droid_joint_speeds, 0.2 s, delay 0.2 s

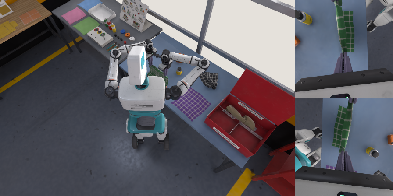R joints 101 47 -89 122 -78 94 28, 363 -171 167, -1 0 -100, 73 -68 0, 2. L joints 108 2 -107 69 113 -82 -70, 497 -28 157, 0 0 -100, -73 68 0, 3. Torso joints 353. Base. Camera -618 -163 1489, 48 10 -87, 5 -100 -8

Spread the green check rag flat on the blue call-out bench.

[-0.18, 0.12, -0.10, -0.16, -0.23, -0.12, -0.29, 0.96, -0.27, -0.33, -0.03, -0.62, -0.09, 0.00, -0.24, 0.96, 0.000, 0.000, 0.000, 0.00]
